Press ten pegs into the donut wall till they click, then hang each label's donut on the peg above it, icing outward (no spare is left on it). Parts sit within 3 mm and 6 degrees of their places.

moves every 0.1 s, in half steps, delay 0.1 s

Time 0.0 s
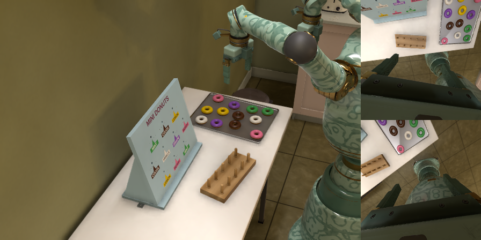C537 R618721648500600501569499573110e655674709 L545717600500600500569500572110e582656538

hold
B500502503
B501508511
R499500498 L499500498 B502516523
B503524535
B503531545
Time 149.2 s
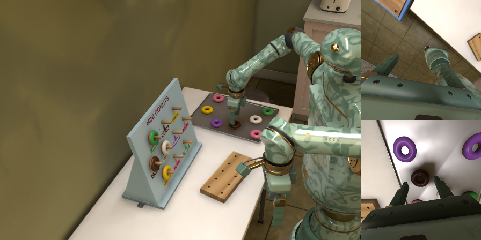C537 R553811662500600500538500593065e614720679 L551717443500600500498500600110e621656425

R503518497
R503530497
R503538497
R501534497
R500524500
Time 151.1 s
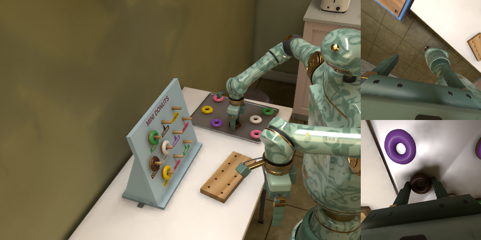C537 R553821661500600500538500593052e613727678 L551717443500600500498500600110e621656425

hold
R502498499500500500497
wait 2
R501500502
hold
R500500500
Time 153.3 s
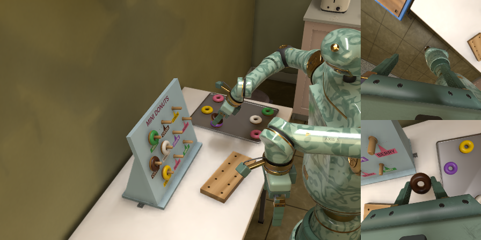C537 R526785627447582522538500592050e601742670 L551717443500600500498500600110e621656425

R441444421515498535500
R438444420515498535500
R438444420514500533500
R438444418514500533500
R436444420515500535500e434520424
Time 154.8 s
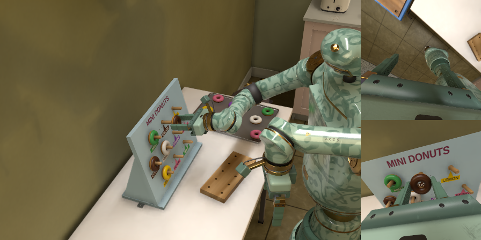C537 R488756586411528537538501592050e566755631 L551717443500600500498500600110e621656425

hold
R503502503
hold
hold
R501500502
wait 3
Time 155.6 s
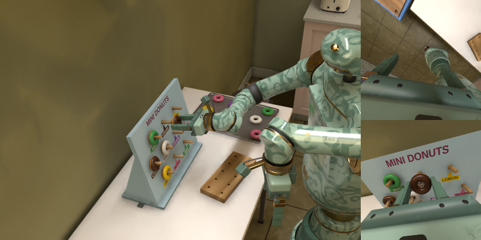C537 R488757587411528537538500592050e566755632 L551717443500600500498500600110e621656425

R493498503
R482496508497500499500
R470500512
R465506515
R466510516
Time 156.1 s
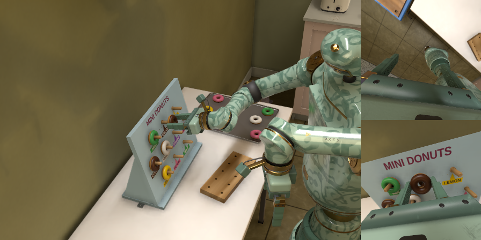C537 R482758589411528537538501592050e564753632 L551717443500600500498500600110e621656425

R468510516e490480508
R472508512
R482506508
R491502504
hold
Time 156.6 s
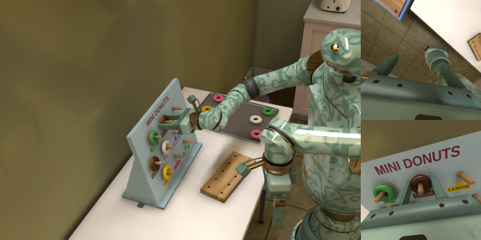C537 R476760592411529536538501592050e563750633 L551717443500600500498500600110e621656425

hold
hold
R500500500500500500516
hold
hold
hold
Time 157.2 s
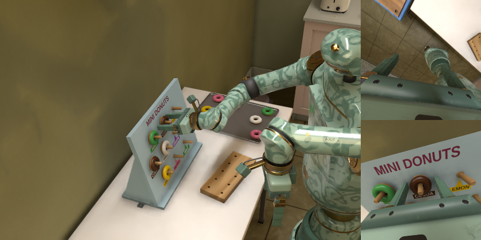C537 R476760592411528536538501592066e563750633 L551717443500600500498500600110e621656425

R509498496499500498500
R526494489498502496500
R553494487494504492500
R583502487488508486500e526542489
R593524505483510481500e540550498
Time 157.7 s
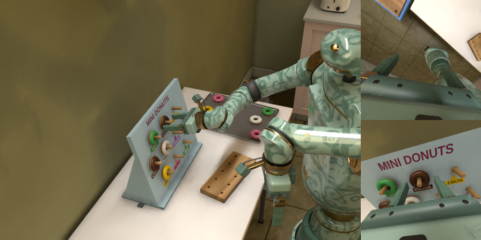C537 R487759589414536537541503591066e566755632 L551717443500600500498500600110e621656425

R582552535483512479500e553548517
R566574559482514477500e559536538
R553584569482514477500
R550582572482512477500
R554580573482512477500
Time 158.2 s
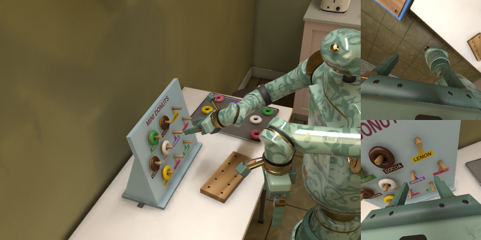C537 R504778604428559537552509585066e581764642 L551717443500600500498500600110e621656425

R562574570482514477500e560492560
R567570567479514476500
R574564564478514472500
R582558561478514472500
R587548559478514472500
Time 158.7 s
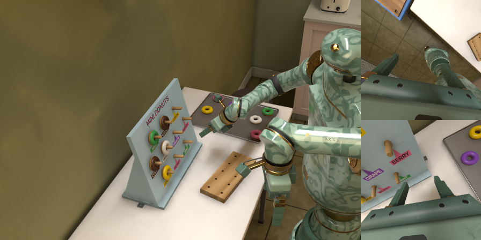C537 R523796621449580531564511576066e599759658 L551717443500600500498500600110e621656425

R592540555477516471500e557442563
R597530546477516471500e551428561
R599520541478514472500
R603516539478514472500
R605514539477516471500
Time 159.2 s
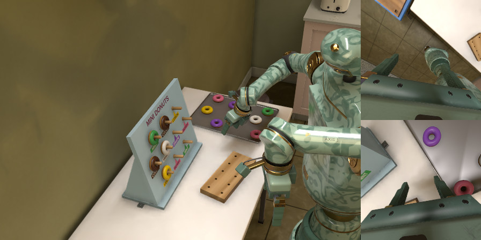C537 R550804634475595518576508565066e614738675 L551717443500600500498500600110e621656425

R605516534477516471500
R603520533478514472500
R586522529479512476500
R559524521485508485500
R531522513492504490500
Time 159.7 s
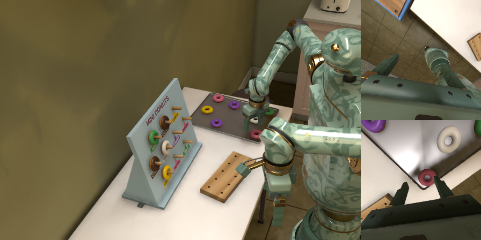C537 R574810642498600501584501555066e615709680 L551717443500600500498500600110e621656425

R513510505
hold
hold
hold
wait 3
R499500498
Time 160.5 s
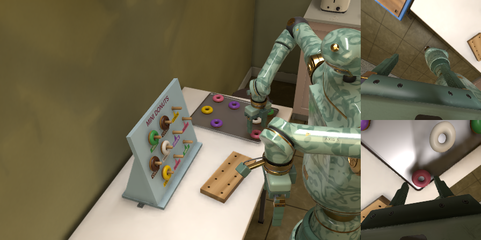C537 R575811642500600500584500554066e615708680 L551717443500600500498500600110e621656425

hold
hold
hold
R501506502
R503518503
R503530501
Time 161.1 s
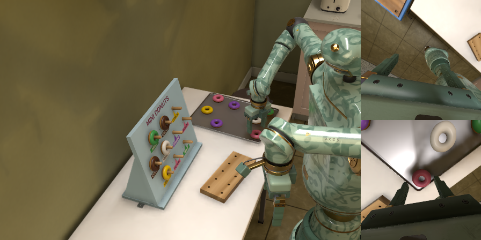C537 R575812642500600500584500554066e615711680 L551717443500600500498500600110e621656425

R503538501
R501532502
R500522500
R500510500
hold
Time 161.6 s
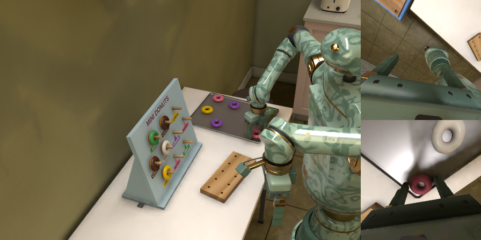C537 R575820642500600500584500554066e617719680 L551717443500600500498500600110e621656425

R500500500
R500500500500500500490
hold
hold
hold
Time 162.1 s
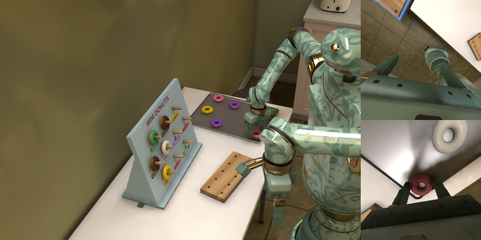C537 R575820643500600500584500554056e617719680 L551717443500600500498500600110e621656425

hold
hold
R502498499500500500497
hold
R500500500
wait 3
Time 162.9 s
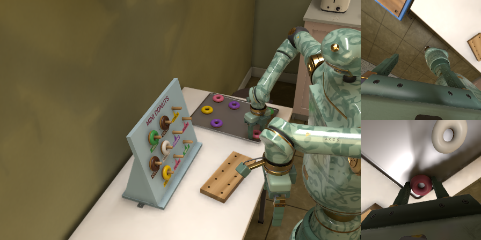C537 R575820643500600500584500554053e617719680 L551717443500600500498500600110e621656425

R500500500500500500497
hold
hold
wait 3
R499482498503500503500
R494462496506498508500
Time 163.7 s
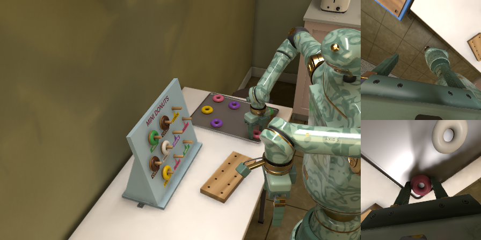C537 R575819642499600501584500554050e617718680 L551717443500600500498500600110e621656425

R474452480511494517500
R453452461516492524500
R440460449520490528500
R435470443521490530500
R430474440519490531500
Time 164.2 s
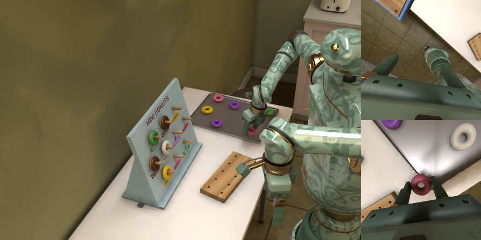C537 R563808632477596515579510561050e618730677 L551717443500600500498500600110e621656425

R429478439519490531500
R428482437521490530500
R427482435521490530500
R427482433521488530500
R427484433522488532500e456572425
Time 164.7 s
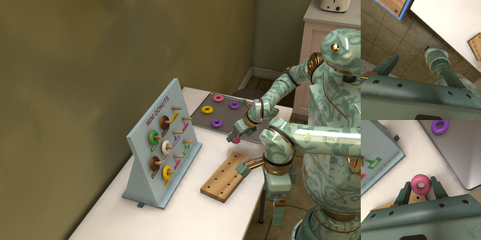C537 R542802615449582528569518570050e611762660 L551717443500600500498500600110e621656425

R429484434522490532500e452554431
R427484435521490530500e449540435
R427486433519488531500e446530438
R425486434519488531500e442518444
R423486435521488530500e438510446
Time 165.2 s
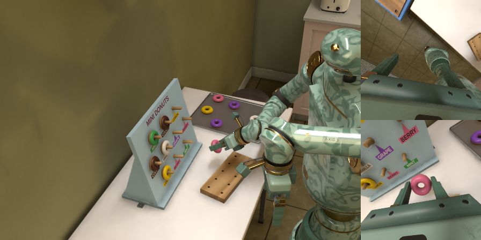C537 R522798597426557536556522580050e596772642 L551717443500600500498500600110e621656425

R420486438521488530500e438500446
R417488441521490530500e436494446
R417490446518490527500e438486450
R432498466512492519500
R452502488508494510500
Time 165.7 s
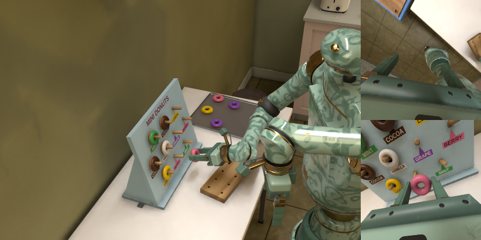C537 R501794582412530537544521587050e580771627 L551717443500600500498500600110e621655425

R476504499504496505500
R493504503
hold
R501502502
hold
hold
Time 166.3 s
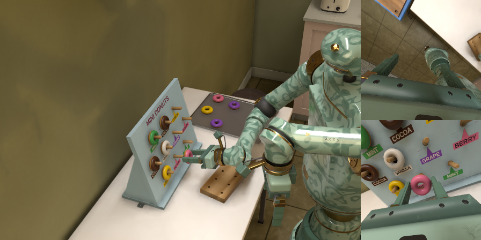C537 R498795582411527536542520589050e579770627 L551717443500600500498500600110e621656425

R493504505499500498500
R484506509
R473508513
R466510516
R464510517e479484502
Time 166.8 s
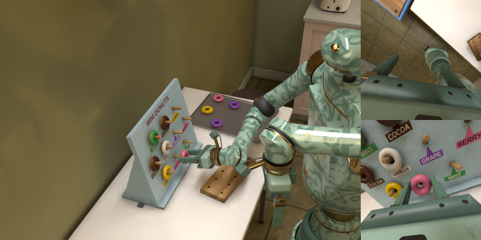C537 R492797585411528536542520588050e576768627 L551717443500600500498500600110e621656425

R469510515e481484501
R474508511
R482506508
hold
R498500501
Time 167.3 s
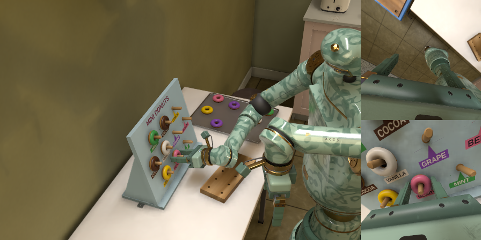C537 R486799587411528536542520589050e573766627 L551717443500600500498500600110e621656425

hold
hold
R501500502498500501515
hold
R500500500500500500500
hold
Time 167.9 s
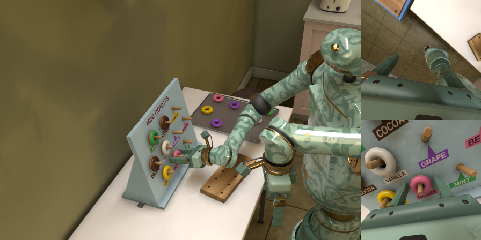C537 R486799587411528536542520588065e573766627 L551717443500600500498500600110e621656425

R504498498
R517494493501500497500
R533492486500498496500
R556486479500494489500
R573484478501490482500e527508528
R567488489501486476500e521498539
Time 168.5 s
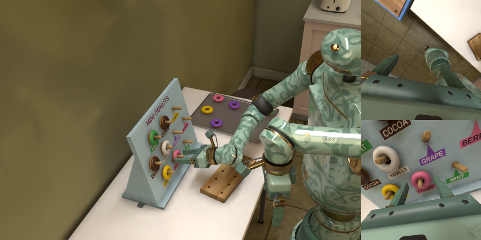C537 R495797584412534533540518590065e578768630 L551717443500600500498500600110e621656425

R552496504501484471500e517488545
R537500517502484469500e511480547
R531502522502482469500e507474547
R525504524501482467500e505470548
R522504526501484467500e501466545
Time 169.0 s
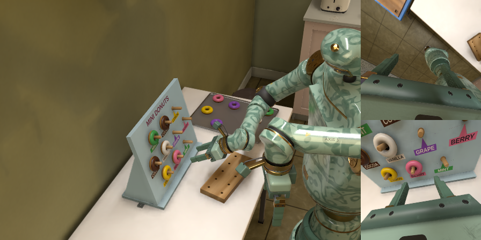C537 R507796587420556520529506596065e581762643 L551717443500600500498500600110e621656425

R518504527500484468500
R519506529500482470500
R519504531502482469500
R519504531501484467500
R519504529500484468500
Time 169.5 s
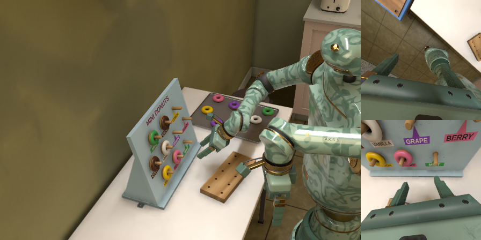C537 R513798594437577510513498599065e582752654 L551717443500600500498500600110e621656425

R519504529500482468500
R521504530501482467500
R521504530502484469500
R521502530502484469500
R521502530501482467500
